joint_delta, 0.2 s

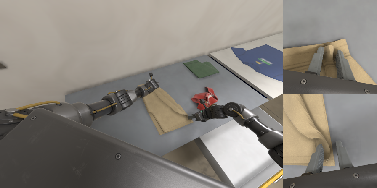R joints 49 37 -71 76 -55 -11 67, 542 -228 824, 14 39 -91, 73 -66 -17, 26. L joints 44 -2 -45 34 8 -44 50, 750 148 825, 65 16 -74, 23 -97 -1, 26. Torso joints 867. Base. Head 20 54. Camera 118 25 1553, 55 20 -81, 34 -94 0

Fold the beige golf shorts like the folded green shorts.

R511496499464497521478500 L519488502455471540493499 B500500500 E499500
